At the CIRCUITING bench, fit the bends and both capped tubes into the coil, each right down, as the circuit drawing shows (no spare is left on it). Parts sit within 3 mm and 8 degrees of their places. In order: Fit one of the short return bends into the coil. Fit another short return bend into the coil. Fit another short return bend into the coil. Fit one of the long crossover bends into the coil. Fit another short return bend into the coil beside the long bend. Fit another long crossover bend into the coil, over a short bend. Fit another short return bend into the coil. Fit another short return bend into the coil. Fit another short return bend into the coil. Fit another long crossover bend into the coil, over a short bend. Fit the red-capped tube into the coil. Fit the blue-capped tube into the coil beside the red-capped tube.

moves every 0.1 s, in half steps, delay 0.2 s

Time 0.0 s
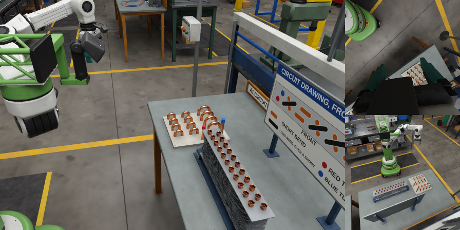C533 R410615553507600504528494596094e342580503

hold
R500494500
R500484500e500484500
R500468500e500468500
R500454500e500456500
R500446500e502452499
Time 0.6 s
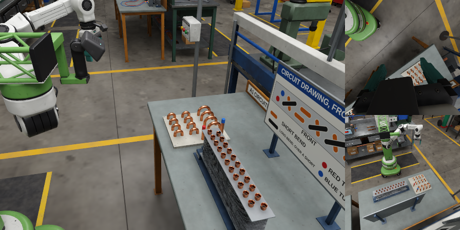C533 R410613553507600504528494596094e342579503

R500448500e502452499
R499456498e500456500
R499458498e500458500
R500458500e500460500
